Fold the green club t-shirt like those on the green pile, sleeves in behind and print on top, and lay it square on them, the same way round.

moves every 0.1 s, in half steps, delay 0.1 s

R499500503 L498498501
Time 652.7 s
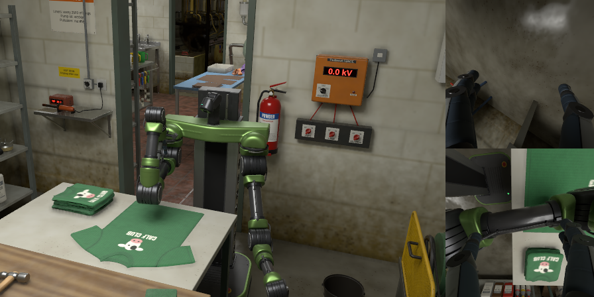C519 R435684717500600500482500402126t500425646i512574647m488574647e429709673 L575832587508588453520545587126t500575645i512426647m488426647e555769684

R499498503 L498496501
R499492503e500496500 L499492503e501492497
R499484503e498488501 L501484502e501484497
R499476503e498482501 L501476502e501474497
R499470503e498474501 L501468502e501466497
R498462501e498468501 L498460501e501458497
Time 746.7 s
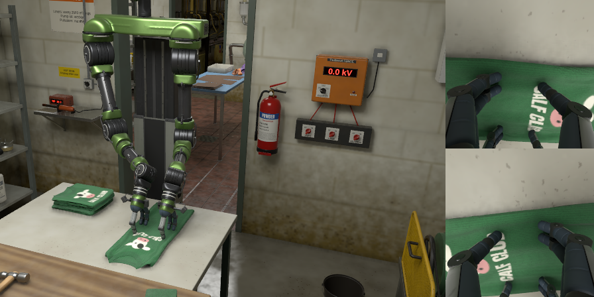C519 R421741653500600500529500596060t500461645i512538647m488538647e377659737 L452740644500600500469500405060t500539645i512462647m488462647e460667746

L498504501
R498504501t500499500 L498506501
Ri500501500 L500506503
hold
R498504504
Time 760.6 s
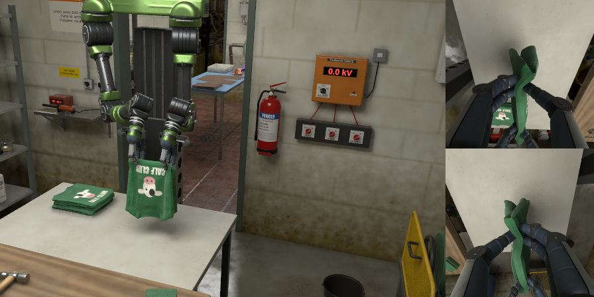C519 R421665653505600499529500596003t500487645i512507646m488507646e376636738 L453665644492600503466500406003t500512645i512492646m488492646e460644738

B500509489
B501521474
B502533457
B503544444
B503551436
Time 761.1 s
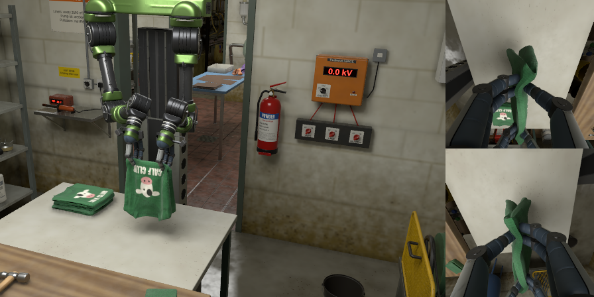C519 R418664651505600498536500593003t500487645i512507646m488507646e380636738 L449664640493600503460500408002t500512645i512492646m488492646e465644732

B504554433
B504552433
B504548439
B502539449
B502528463
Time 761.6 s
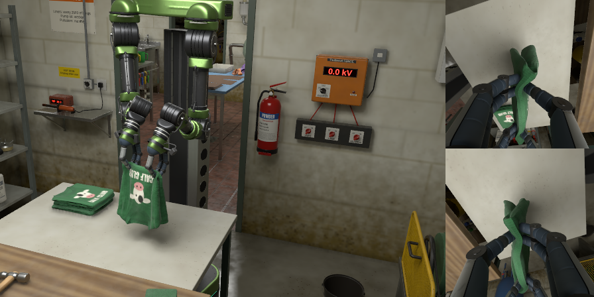C519 R416665642504600498556500583003t500487645i512506646m488507647e398636736 L444665623493600505440500420002t500512645i512493646m488492646e478644710

B501515479
hold
hold
hold
hold
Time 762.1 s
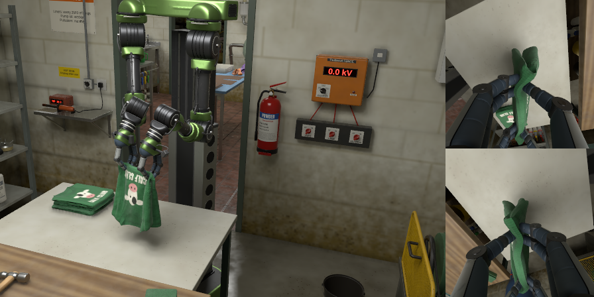C519 R413665640504600497562500578003t500487645i512506646m488507647e402637735 L439665619494600505434500425002t500511644i512493646m488492646e481644704

hold
hold
hold
hold
hold
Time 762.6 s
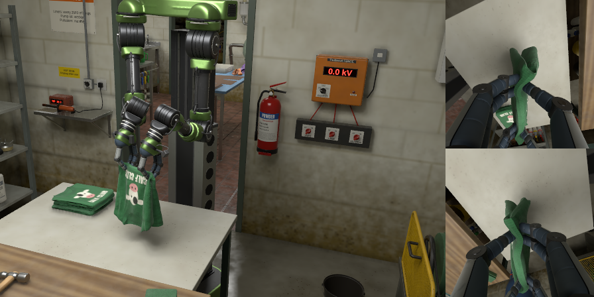C519 R413665639504600497562500578003t500487645i512506646m488507647e403636735 L440665619494600505434500425002t500511644i512493646m488492646e481644704

hold
hold
hold
hold
hold
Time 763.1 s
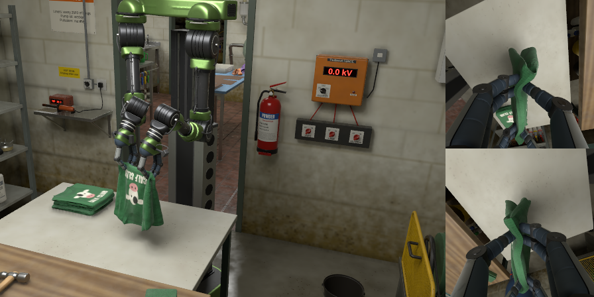C519 R413665640504600497562500578003t500487645i512506646m488507647e403636735 L439665619494600505434500425002t500511644i512493646m488492646e481644704

hold
hold
hold
hold
hold
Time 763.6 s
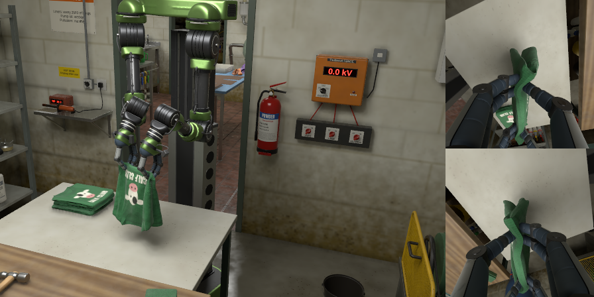C519 R413665640504600497562500578003t500487645i512506646m488507647e403636735 L439665619494600505434500425002t500511644i512493646m488492646e481644704

R496498507500502500500 L494498506500502500500
R492498511500504500500 L489498508500504500500
R486498517499506502500 L483498511499506502500
R484498521497508501500 L479498514497506501500
R481498522497508501500 L475498516497508501500
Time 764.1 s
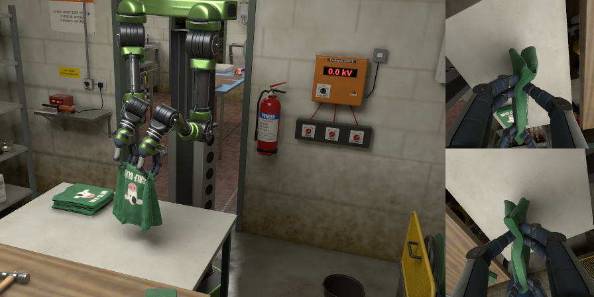C519 R412665641504600497564500577003t500487645i512506646m488507647e402637736 L438665620494600505433500426002t500511644i512493646m488492646e481644704

R480498523498510499500 L473498517497508501500
R478498527499510502500 L470498518499510502500
R478500529499510502500 L467498519499512502500
R475498530499512502500 L464498519499512502500
R471498532499514502500 L463498521499512502500
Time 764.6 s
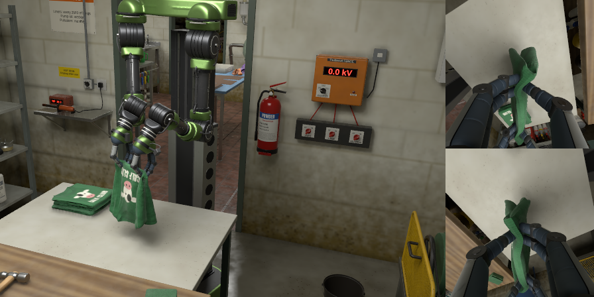C519 R408665646503600496569501573003t500487645i512506646m488507647e401639740 L432665623494600505428498431002t500511644i512493646m488492646e481644704

R469498536499514502500 L460498524499514502500
R468498537499514502500 L457498524499514502500
R467500539497514501500 L453498527497514501500
R466498538497516501500t500524487 L451498528496514503500
R465500540499516502500 L450498530498516504500
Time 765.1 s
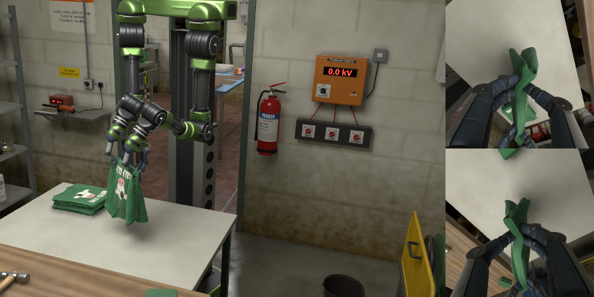C519 R401665653501600494576503565003t500487645i512506646m488507646e398641746 L423665627493600504421497438002t500511644i512493646m488493646e481644704

R465498540498518504500 L450498530498518504500
R464500542498518504500 L447498530498518504500
R463498543498518504500 L444498531498518504500
R460498544498518504500 L443498533499518502500
R459498546498518504500 L442498535499518502500
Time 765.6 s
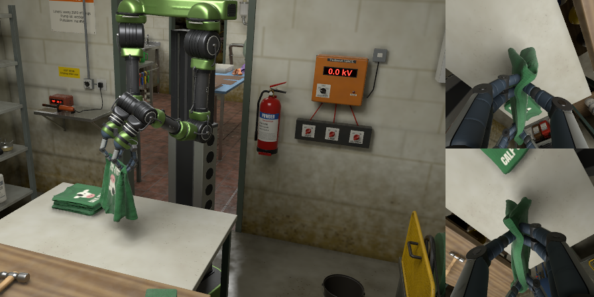C519 R393665661499600493584505555002t500487645i512506646m488507646e396643754 L411665633492600503414495449001t500511644i512493646m488493646e479644703

R459498546499518502500 L440498535498518504500
R459498546499518502500 L440498535498518504500
R457498545498518504500 L437498536498518504500
R456500547498518504500 L437498536498518504500
R456498547498520504500 L436498538498518504500
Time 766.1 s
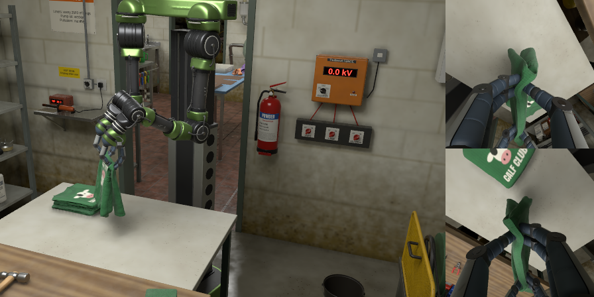C519 R384665671496600492590507543002t500488644i512506646m488507646e394644762 L398665640491600503408493462001t500511644i512493646m488493646e476644701

R455498549500520504500 L435498540500518504500
R454498548500520504500 L434498542500518504500
R454500548500518504500 L434498542500518504500
R454498548498518504500 L434498542498518504500
R455498546498518504500 L434498542498518504500
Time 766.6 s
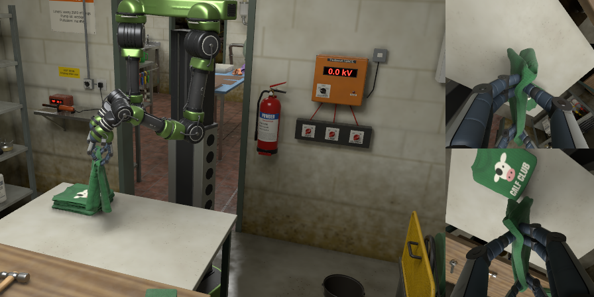C519 R373664681492599492595510529002t500488644i512506646m488507646e393644770 L383665649489599504404490474001t500511644i512493646m488493646e471643698

R454498548498518504500 L434498542497516505500
R455500546500516504500 L434498542499516506500
R452500547500516504500 L434498542500516504500
R453498545499516506500 L434498542500516504500
R453498545499516506500 L436498542500516504500
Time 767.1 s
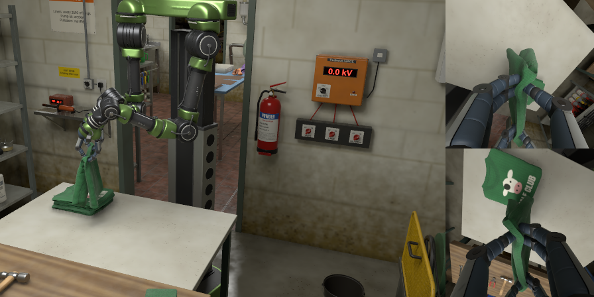C519 R363665690489599492598512516002t500488644i512506646m488507646e394644777 L368665658487599504402488487001t500511644i512493646m488493646e464642696

R453498545500516504500 L436498542500514504500
R453498545500514504500 L436498542500514504500
R453498545500514504500 L436498542500514504500
R454498543500514504500 L438498543500514504500
R454500543500514504500 L438496543500512504500
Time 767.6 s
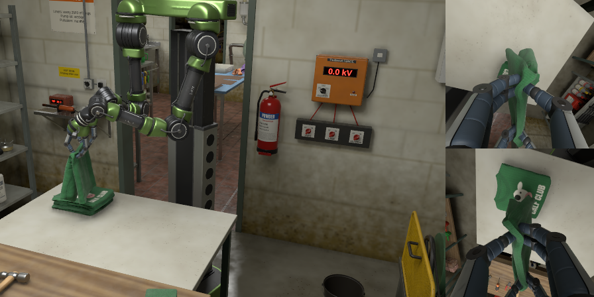C519 R351664700485599493599515505002t500488644i512506646m488507646e396644783 L353665667485599506401485498001t500511644i512493646m488493646e455640695

R455498541500512504500 L440498543500512504500
R455498541500512504500 L441498541500512504500
R455498541500512504500 L441498541500512504500
R456498540500512504500 L444498540500510504500
R457498538500512504500 L445498538500510504500
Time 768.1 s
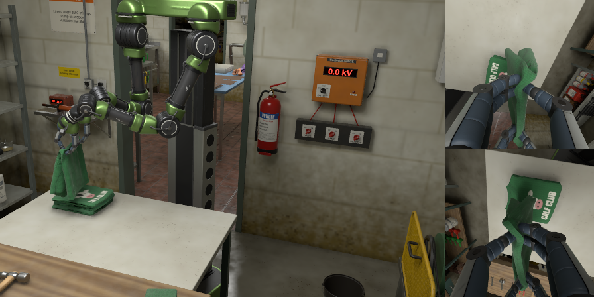C519 R341664709482598494598518496002t500488644i512506646m488507646e399643786 L339665676483598507402483508001t500511644i512493646m488493646e445636695

R459498537500510504500 L448498538500510504500
R459498537500510504500 L448498538500510504500
R459498537500508504500 L450496537500508504500
R460498535500510504500 L450498537500508504500
R463498534500508504500 L454498534500508504500
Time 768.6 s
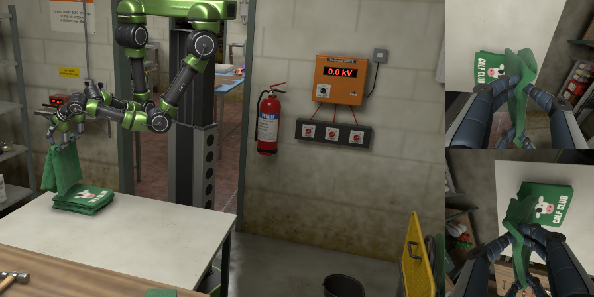C519 R331664717479598495597520488002t500488644i512506646m488507646e402643787 L326664684481598508403480515001t500511644i512493646m488493646e436632696

R465498531501508503500 L454498534500508504500
R465498531501508503500 L458498532501508503500
R466498529500508504500 L459496530501506503500
R469498528500508504500 L461498529501506503500
R471498528 L462498527500506504500
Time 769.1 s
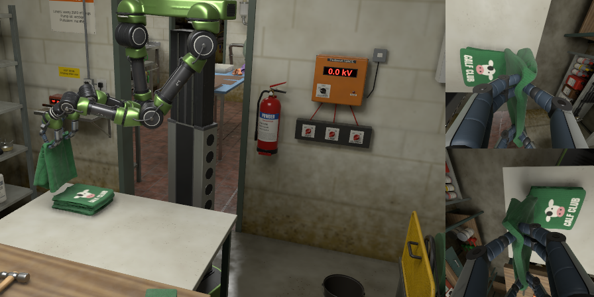C519 R322664724477597497596522482001t500488644i512506646m488507646e404643785 L316664692480597510405478520001t500511644i512493646m488493646e428627697

R473498524501506503500 L465498527500506504500
R474498522501506503500 L469496524501506503500
R477498522501506503500 L471496523501506503500
R477498522 L473498520
R481498519501504503500 L476498519499504502500
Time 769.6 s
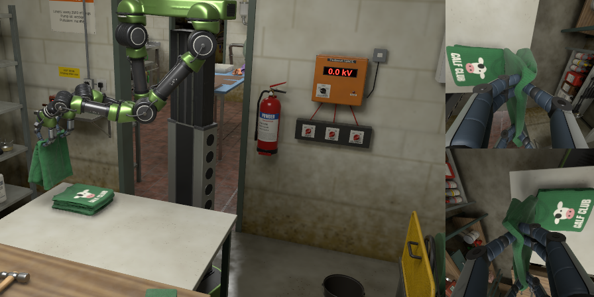C519 R315664730476597498595523478001t500488644i512506646m488507646e405643783 L307664697478597511406476524001t500511644i512493646m488493646e422622698

R483498518501504503500 L479498518
R485498515501504503500 L481496517499504502500
R488498514499504502500 L485498515
R490496510 L487496511501502503500
hold
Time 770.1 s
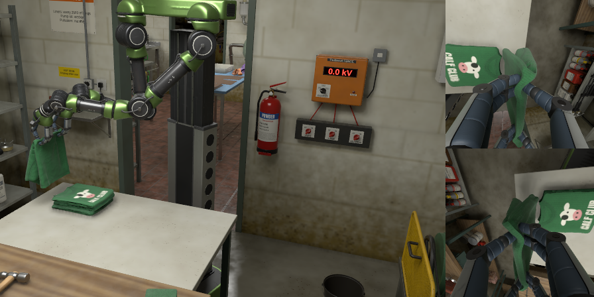C519 R310664733474597499594525475001t500488644i512506646m488507646e405643781 L302664701478597511407476527001t500511644i512493646m488493646e417618699

hold
L502498501
hold
hold
hold
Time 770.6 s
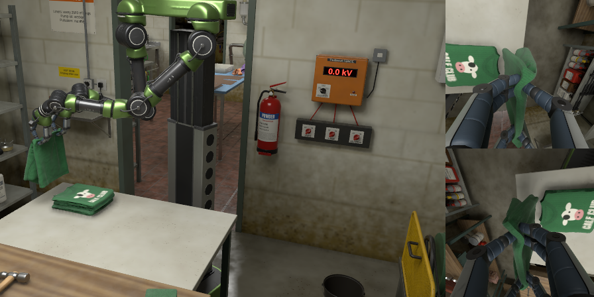C519 R309664734474597499594525475001t500488644i512506646m488507646e404643781 L300664702477597511407475527001t500511644i512493646m488493646e416617699

hold
R504498500 L505498498
R507498499 L508498498
hold
hold
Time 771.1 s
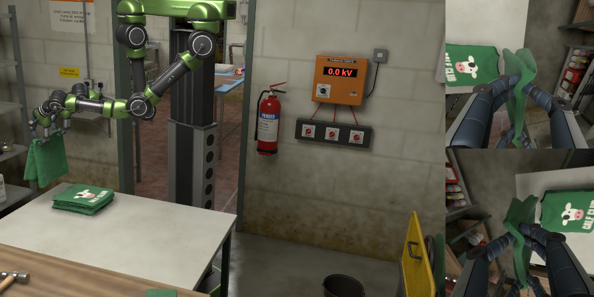C519 R309664734474597499594525475001t500488644i512506646m488507646e405643781 L301664702477597511407475527001t500511644i512493646m488493646e416617699

hold
hold
hold
hold
hold
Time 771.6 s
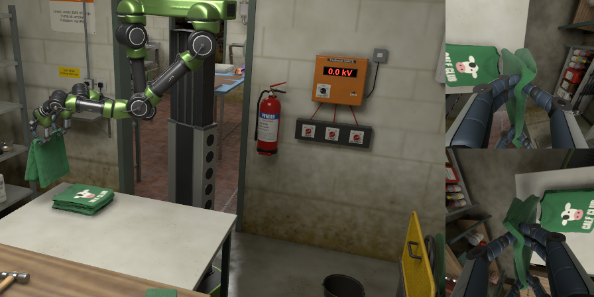C519 R310664734474597499594525475001t500488644i512506646m488507646e405643781 L301665702477597511407475527001t500511644i512493646m488493646e416618699

hold
hold
hold
hold
hold
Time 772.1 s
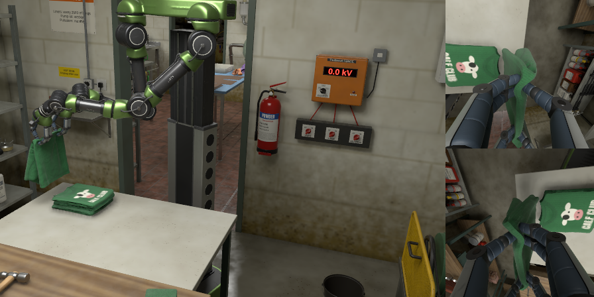C519 R310664734474597499594525475001t500488644i512506646m488507646e405643781 L301664702477597511407475527001t500511644i512493646m488493646e416618699

hold
R504504500 L503502499
R504508502 L503508499
R504514502501500503500 L504512502
R504516502 L504516502501500503500
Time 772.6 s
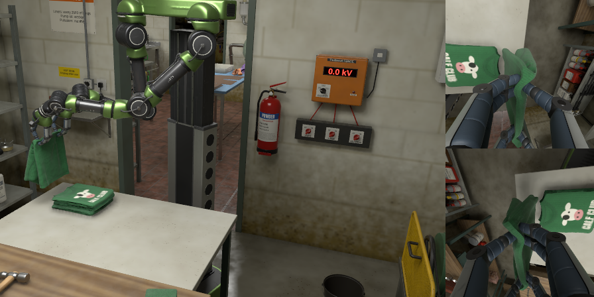C519 R310665734474597499594525475001t500488644i512506646m488507646e405643781 L301665702477597511407475527001t500511644i512493646m488493646e416618699

R504520500 L505520503
R504520500501502503500 L506522501
R505524503 L506522501501500503500
R505524503501502503500 L504524500500500504500
R506526501501500503500 L505526498
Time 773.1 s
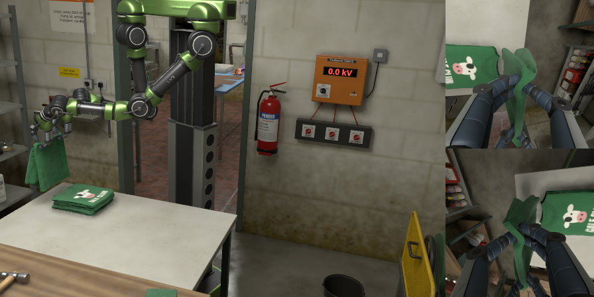C519 R310670734473596500593526474001t500488644i512506646m488507646e406643783 L301670702476596512407474527001t500511644i512493646m488493646e417618699

R506526501503500504500 L506526501500500504500
R507526499 L507526499
R507528499502500505500 L507528499500500504500
R510528499 L510528499503500504500
R513528498500500504500 L513526498502500505500
